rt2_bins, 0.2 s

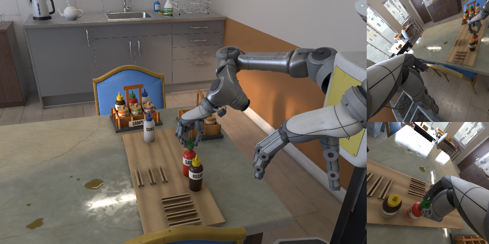R 579 -154 152, -1 0 -100, 99 -15 -1, 22, tips 15 31 134, 26 70 135, 7 69 135, -11 47 60. L 454 400 427, 0 0 -100, -91 42 0, 104, tips 9 10 133, 25 -112 135, 7 -113 135, -11 -113 131. Base. Camera 694 829 763, -8 -88 -47, -100 8 1

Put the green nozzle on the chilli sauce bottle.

0 129 128 126 128 130 128 238 128 128 128 128 128 128 128 128 128 128 128 128 128 128 128 128 128 128 0 128 128 128 128 128 128 128 128 128 128 128 128 128 128 128
